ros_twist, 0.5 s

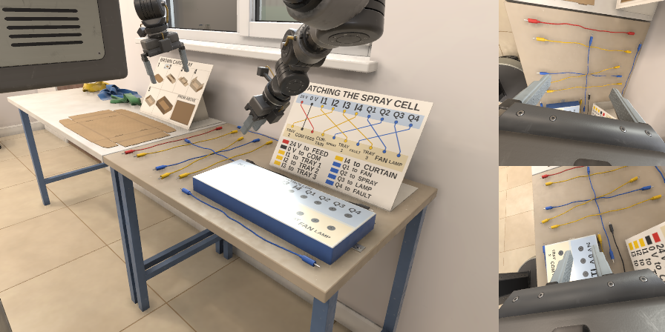R 587 45 918, 1 64 -77, 100 -1 0, 36. L 570 401 1025, 23 -2 -97, 96 -17 23, 110. Base. Camera -85 -599 1208, 66 64 -40, 70 -72 1

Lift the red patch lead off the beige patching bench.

right_twist: {linear: {x: 0.000, y: 0.000, z: 0.000}, angular: {x: 0.00, y: 0.00, z: 0.00}}
right_gripper: {position: 0.036}
left_twist: {linear: {x: -0.009, y: 0.065, z: -0.019}, angular: {x: 0.07, y: -0.04, z: -0.70}}
left_gripper: {position: 0.107}
cmd_vel: {linear: {x: 0.000, y: 0.000}, angular: {z: 0.000}}
